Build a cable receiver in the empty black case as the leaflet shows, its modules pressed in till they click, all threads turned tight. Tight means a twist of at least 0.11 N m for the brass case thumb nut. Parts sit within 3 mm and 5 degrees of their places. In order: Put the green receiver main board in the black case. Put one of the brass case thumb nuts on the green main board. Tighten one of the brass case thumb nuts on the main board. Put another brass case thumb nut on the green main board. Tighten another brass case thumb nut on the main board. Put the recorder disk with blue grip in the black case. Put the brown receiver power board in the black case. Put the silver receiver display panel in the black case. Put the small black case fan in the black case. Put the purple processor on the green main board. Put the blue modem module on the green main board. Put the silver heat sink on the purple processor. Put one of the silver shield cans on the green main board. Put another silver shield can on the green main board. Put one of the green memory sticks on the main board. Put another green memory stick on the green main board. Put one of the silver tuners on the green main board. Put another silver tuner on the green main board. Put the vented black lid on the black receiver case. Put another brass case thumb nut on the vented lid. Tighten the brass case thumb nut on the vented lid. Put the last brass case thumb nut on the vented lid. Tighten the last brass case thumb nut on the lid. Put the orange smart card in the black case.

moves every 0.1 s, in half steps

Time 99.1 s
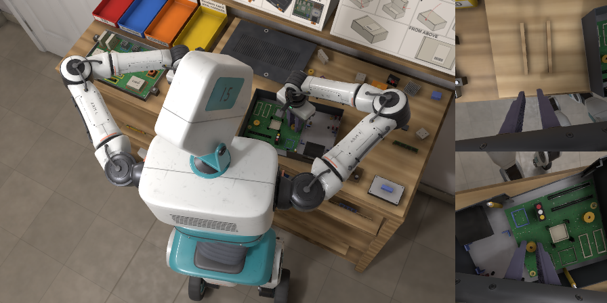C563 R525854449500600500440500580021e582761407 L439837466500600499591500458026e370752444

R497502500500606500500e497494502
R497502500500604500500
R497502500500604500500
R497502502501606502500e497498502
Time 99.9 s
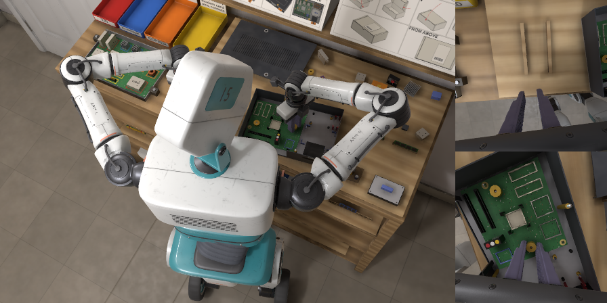C563 R525854449500600499583500556021e581759408 L439837466500600499591500458026e370752444

R497500502503606500500
R497500502503604500500e497490500
R498500504500604500500
R500500503500606500505
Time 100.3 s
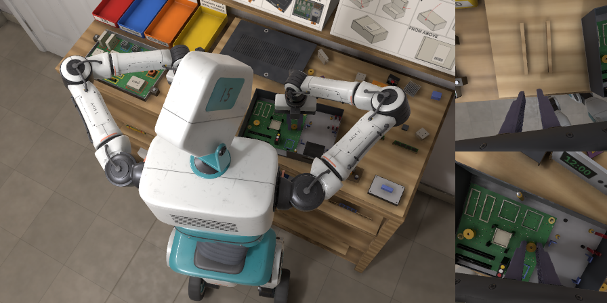C563 R525854449500600499598500479021e580758408 L439837466500600500591500458026e370752444

R500500503502606499500
R500500503502606499500
R500500503500604500500e497494502
R500500503500604500500
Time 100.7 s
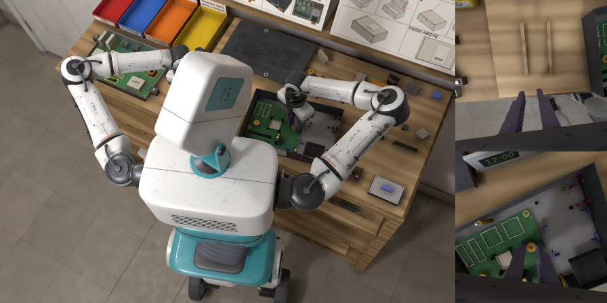C563 R525854449500600499552500415021e580757408 L439837466500600500591500458026e370752444

R500500503500606500500
R500500503500606500500e494490502
R501500502500598500510
R500500500500560497506
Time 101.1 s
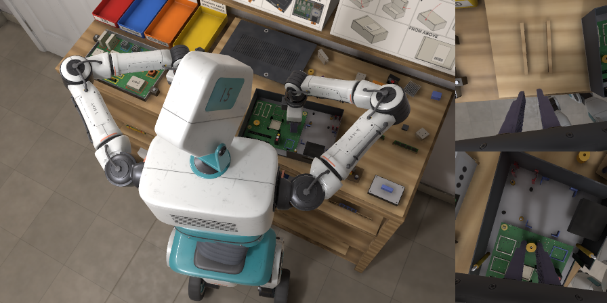C563 R525854449499600500476499403021e580756408 L439837466500600499591500458026e370752444

hold
R500500500500502500500
hold
hold
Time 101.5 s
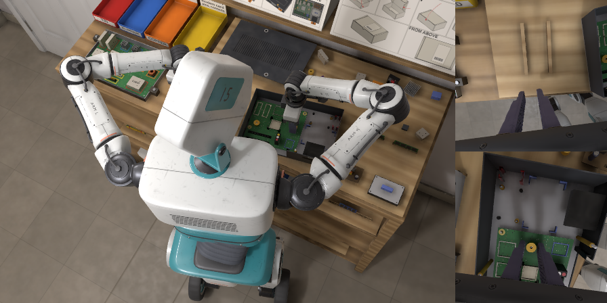C563 R525854449500600500468500405027e580755408 L439837466500600499591500458026e370752444

R500500500500492500500
R500500500500456500500
R500498500500416500500
R500498500500398500500
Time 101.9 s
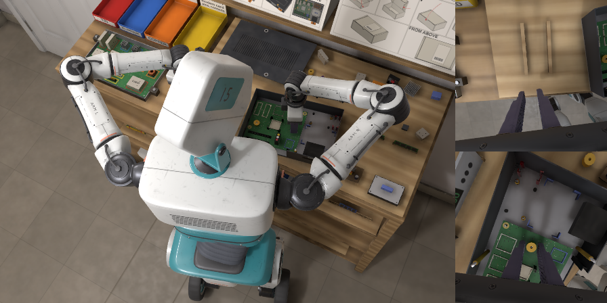C563 R525854449500600500501500400027e580756408 L439837466500600499591500458026e370752444

R500500500500394500500e500500500
R500500500500394500500
R500500500500396500500
R500500500500396500500
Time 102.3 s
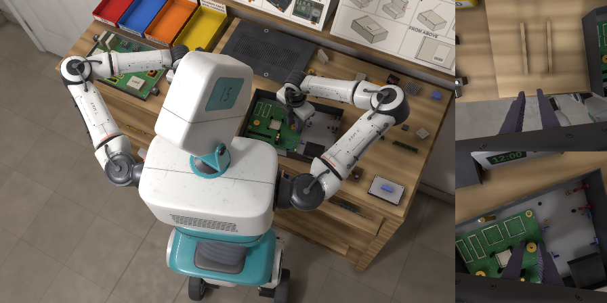C563 R525854449500600500573500432027e580757408 L439837466500600499591500458026e370752444

R500500500500394500500
R500500500498394501500e502500499
R500500500498396501500
R500500500501396502500
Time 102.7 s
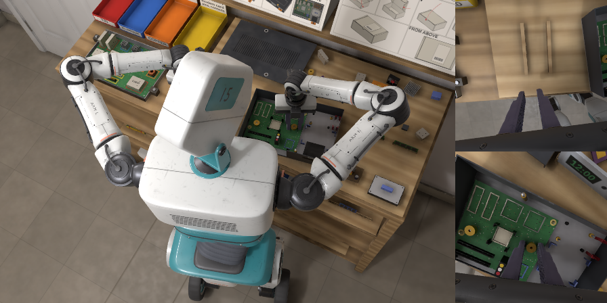C563 R525853449500600499600500506027e581758408 L439837466500600499591500458026e370752444

R500500500501396502500
R500500500500394500500e502498499
R500500500500394500500
R500500500500396500500
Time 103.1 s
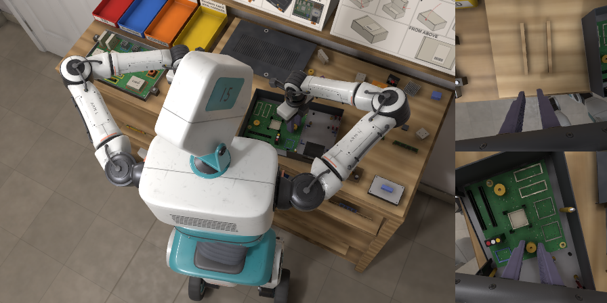C563 R525853449500600500564500576027e581759408 L439837466500600499591500458026e370752444

R500500500500396500500
R500500500500394500500e502500499
R500502500500394500500
R500500500500396500500
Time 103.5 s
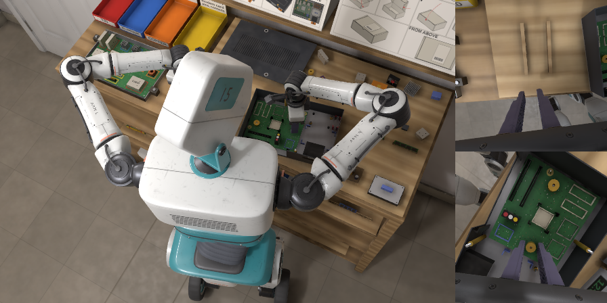C563 R525854449500600500489500599027e581760408 L439837466500600499591500458026e370752444

R500500500498396501500
R500500500498396501500e500498500
R500500500500396500500
R500500500500394500500
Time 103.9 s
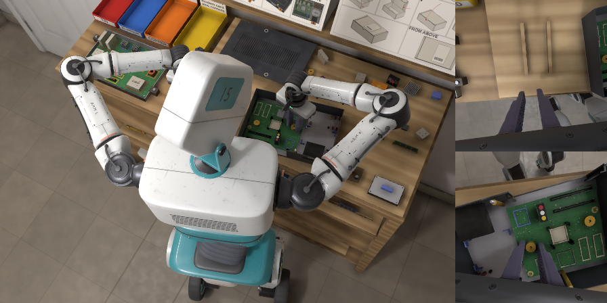C563 R525854449500600500421500561027e582761407 L439837466500600499591500458026e370752444

R500500500500394500500
R500500500500396500500e502498499
R500500500500402500495
R498500501500440500500
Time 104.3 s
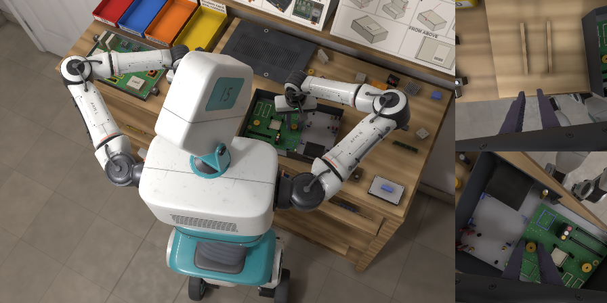C563 R525853449500600500401500487027e582761407 L439837466500600499591500458026e370752444

R500502500500480500500
hold
hold
R500500500500500500495
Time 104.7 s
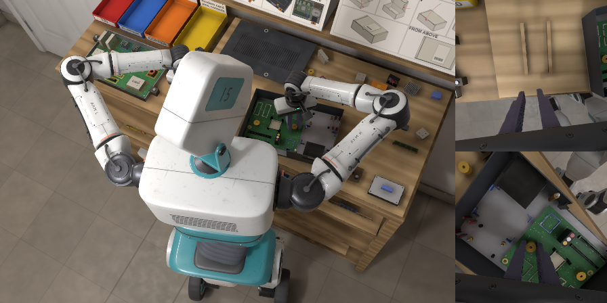C563 R525854449500600500402500478022e582762407 L439837466500600499591500458026e370752444

hold
R498500501500500500495
hold
hold
R500500500500546500500
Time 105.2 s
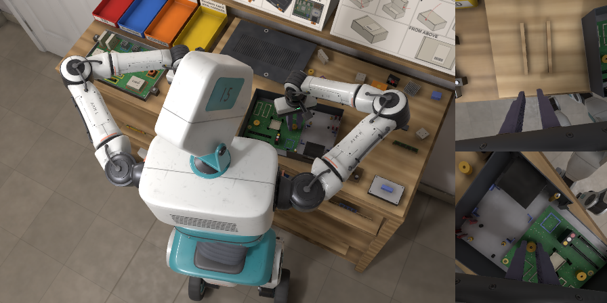C563 R525854449500600500401500483020e582762407 L439837466500600499591500458026e370752444

R500500500500590500500
R500500500500604500500e497496502
R498500501500604500500
R497500500500604500500
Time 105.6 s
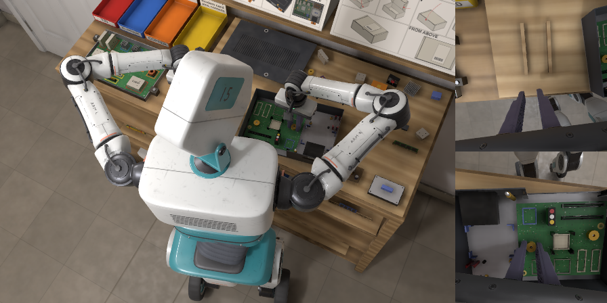C563 R525854449500600499419500558020e582761407 L439837466500600499591500458026e370752444

R497500500500606500500e497496502
R497500500500606500500
R497500500500604500500
R498500501500604500500e497496502
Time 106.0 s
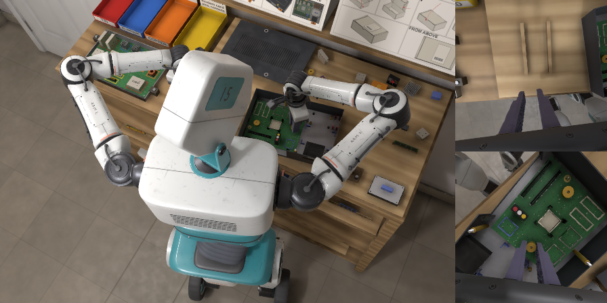C563 R525854449500600499486501599020e582761407 L439837466500600499591500458026e370752444

R498500501500604500500
R498500501500606500500
R497500502500606500500e495496503
R497500502500604500500
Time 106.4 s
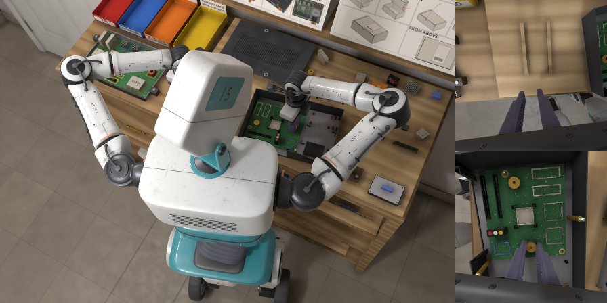C563 R525854449500600499562501578020e581760408 L439837466500600499591500458026e370752444

R497500502502604499500
R497500502502606499500e498496501
R497500502500606500500
R498500501500604500500e497490500
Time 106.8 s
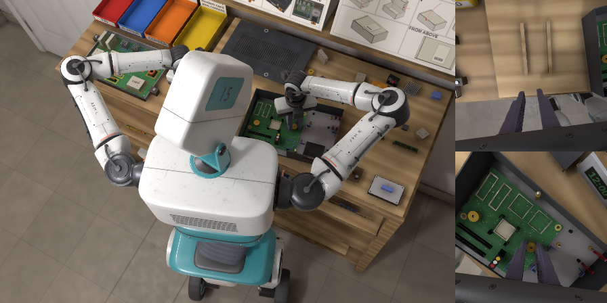C563 R525854449500600499600500509020e581759408 L439837466500600499591500458026e370752444

R500500503502604499500
R500500503502606499500
R500500503502606499500
R500500503502604499500e498492501
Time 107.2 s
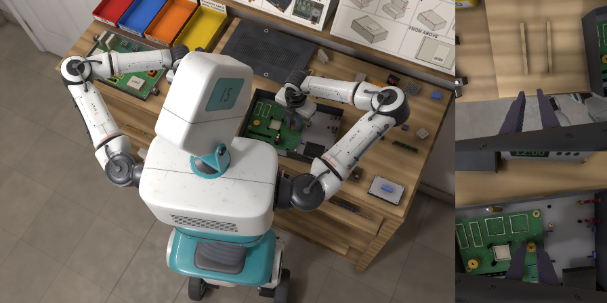C563 R525854449500600499575500434020e581758408 L439837466500600500591500458026e370752444

R500500503500604500500
R500500503500606500500
R500500503502606499500e496490501
R500500503502606499500
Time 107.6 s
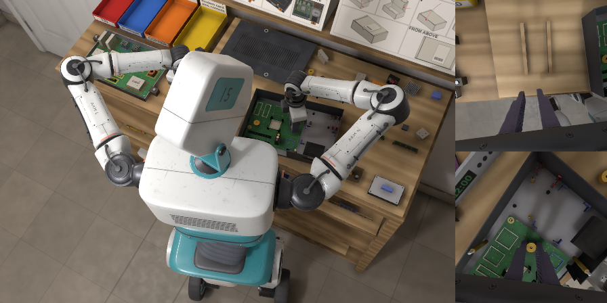C563 R525854449500600500504500400020e580757408 L439837466500600499591500458026e370752444

R498500501500598500510
R500500500500560500507
hold
R500500500500502500500
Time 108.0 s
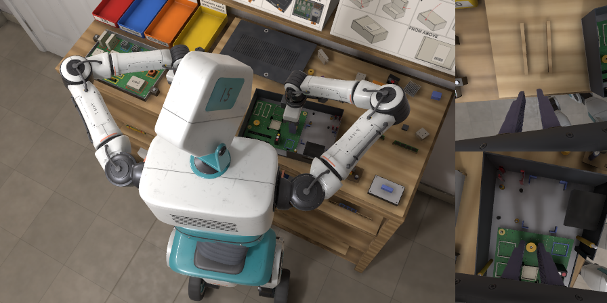C563 R525854449500600500468500405027e580756408 L439837466500600499591500458026e370752444

hold
R500500500
R500500500500492500500
R500498500500454500500
R500498500500414500500
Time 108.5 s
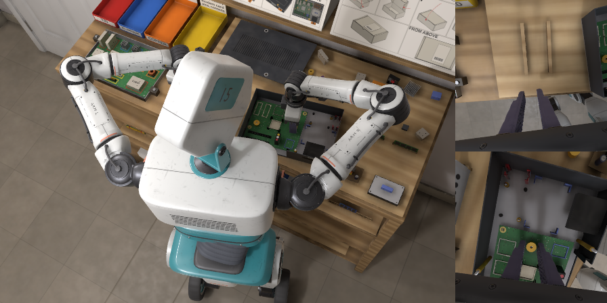C563 R525854449500600500483500401027e580756408 L439837466500600499591500458026e370752444

R500500500500396500500e500498500
R500500500500392500500
R500498500500392500500
R500500500500394500500
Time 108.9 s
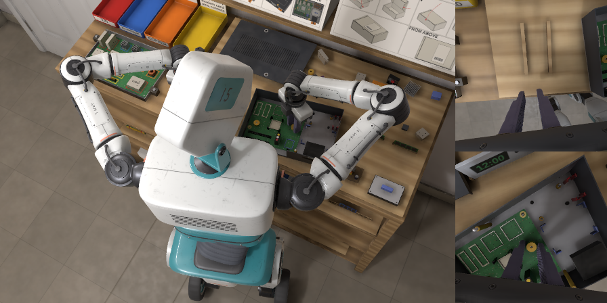C563 R525854449500600499560499420027e580757408 L439837466500600499591500458026e370752444

R501500502501394502500
R500500500500392500500e502500499
R500500500500392500500
R500500500500392500500
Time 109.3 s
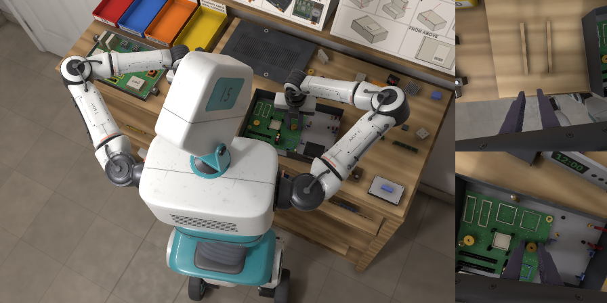C563 R524853449500600500599500490027e581758408 L439837466500600499591500458026e370752444

R502500499500392500500
R500500500500392500500e503498498
R498500501498394501500
R498500501498394501500
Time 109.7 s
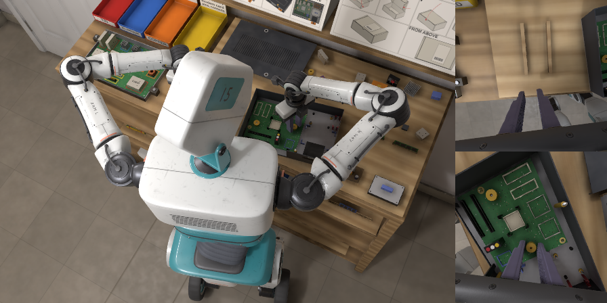C563 R525853449500600499575500566027e581759408 L439837466500600499591500458026e370752444

R500500500501392502500
R502500499501392502500e502498496
R502500499500392500500
R498500501500392500500
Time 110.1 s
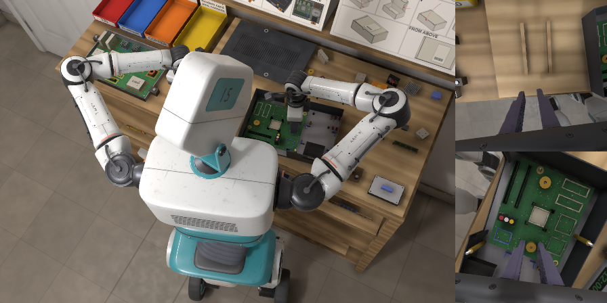C563 R525854449500600500502500600027e581760407 L439837466500600499591500458026e370752444

R498500501500392500500
R502500499500394500500e500500500
R500500500500394500500
R500500500500392500500
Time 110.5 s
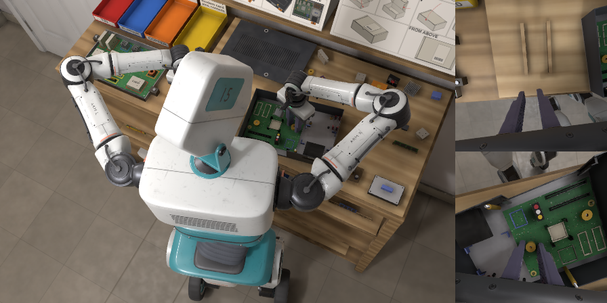C563 R525853449500600500428500569027e582761407 L439837466500600499591500458026e370752444

R500500500500392500500
R500500500500392500500e502498499
R500502500500392500500
R500500500500394500500
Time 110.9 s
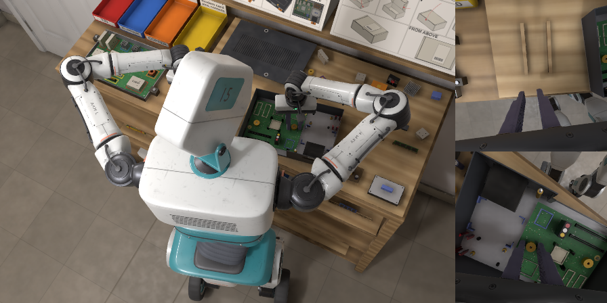C563 R525854449500600500400500493027e582761407 L439837466500600499591500458026e370752444

R500500500500394500500
R500500500500400500495e500496500
R500500500500438500500
R500502500500478500500
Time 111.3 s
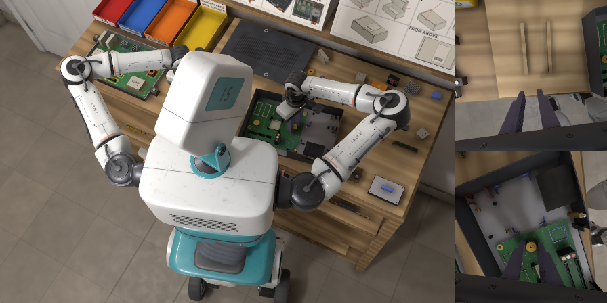C563 R525853449500600500426500432027e582762407 L439837466500600499591500458026e370752444

hold
R500502500500502500495
hold
R500500500500500500495
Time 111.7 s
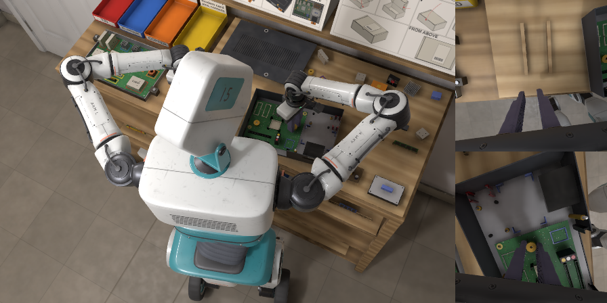C563 R525854449500600500427500432021e582762407 L439837466500600499591500458026e370752444

hold
hold
R500500500500544500505
R500500500500590500500
R500500500500604500500
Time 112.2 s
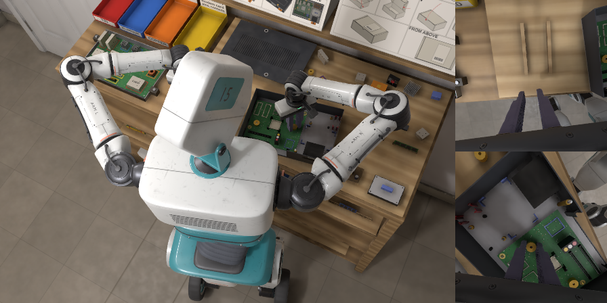C563 R525854449500600500405500469021e582762407 L439837466500600499591500458026e370752444

R500500500500604500500e495496503
R499500498499606498500
R499500498499606498500
R497500500500604500500
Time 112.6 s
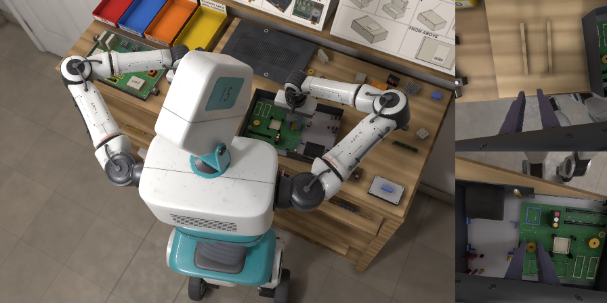C563 R525854449500600500412500547021e582762407 L439837466500600499591500458026e370752444

R497500500500604500500e498494501
R497500500500604500500
R497500500500606500500
R497500500500606500500e497498502
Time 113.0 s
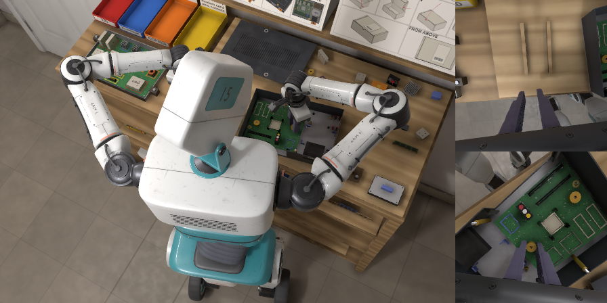C563 R525854449500600500474501596021e582761407 L439837466500600499591500458026e370752444

R497500500500604500500
R496500501500604500500e498494501
R497500502501606502500
R497500502501606502500
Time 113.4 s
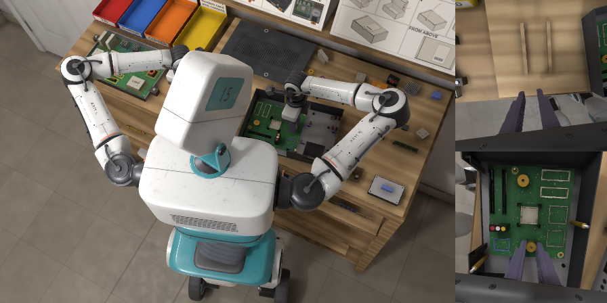C563 R525854449500600499552500586021e581760408 L439837466500600500591500458026e370752444

R497500502500604500500e497496502
R497500502500604500500
R497500502502606499500
R497500502503606500500e497490500
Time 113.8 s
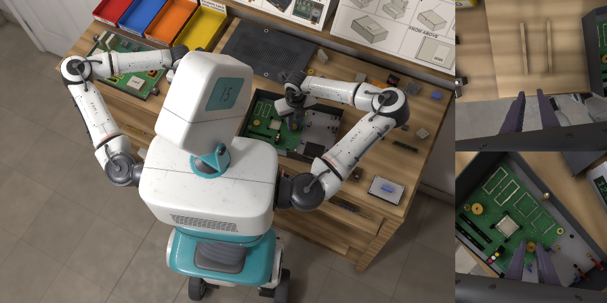C563 R525854449500600499598500522021e581760408 L439837466500600499591500458026e370752444

R498500504503604500500
R500500503500604500500
R500500503500606500500
R500500503502606499500
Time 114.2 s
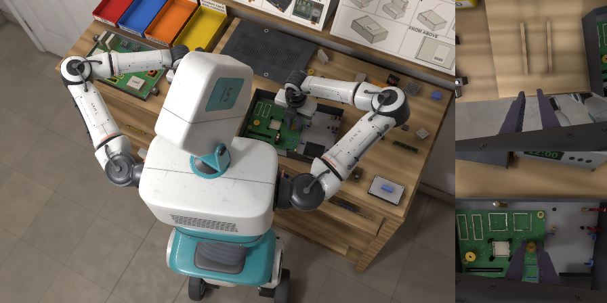C563 R525854449500600499583500444021e581759408 L439837466500600499591500458026e370752444

R500500503502604499500e497492502
R498500501500604500500
R498498501500598500505
R498498501500562500500
